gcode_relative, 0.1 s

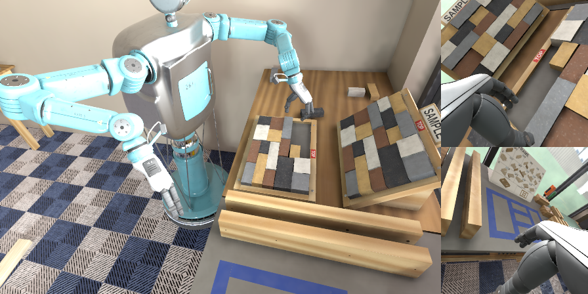R 380 -475 164, 0 0 -100, 91 -42 0, 96, tips 15 -12 123, 21 106 124, 4 106 125. L 525 155 76, -22 -6 -97, -98 5 22, 57, tips 15 -11 124, 21 -83 125, 5 -83 125. Base. Camera 763 -730 715, -44 60 -67, 85 51 -10

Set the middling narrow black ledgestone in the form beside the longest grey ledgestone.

T2 G91 G1 X3.1 Y8.9 Z0.2 A-0.5 B-1.1 C-3.6 S57.5
